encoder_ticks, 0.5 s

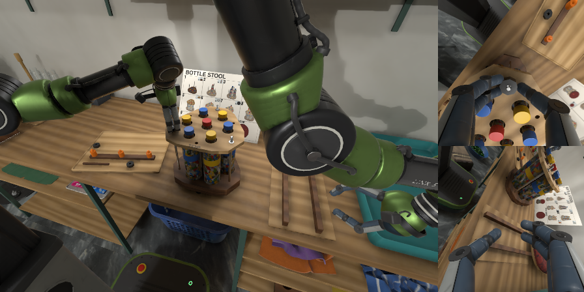R joints 78 22 57 0 -106 -121, 232 -566 178, 41 74 -54, 63 19 75, 32, tips 0 -25 145, 12 24 147, -12 24 147. L joints -55 2 102 -41 -101 -99, 364 -63 237, 0 0 -100, 81 58 -1, 22, tips 0 18 144, 12 -20 146, -12 -21 145. Torso joints 844. Base. Camera -124 -343 604, 74 18 -64, 24 -97 0
2937,2298,2700,2047,841,675,32,0,-25,145,12,24,147,-12,24,147,1423,2073,3212,1586,896,924,22,0,18,144,12,-20,146,-12,-21,145,844,0,0,2048

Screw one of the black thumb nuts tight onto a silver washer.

2938,2298,2700,2047,841,675,31,0,-24,146,12,24,147,-12,24,147,1494,1968,3324,1891,1280,240,4,0,-10,128,12,7,136,-12,3,136,844,0,0,2048
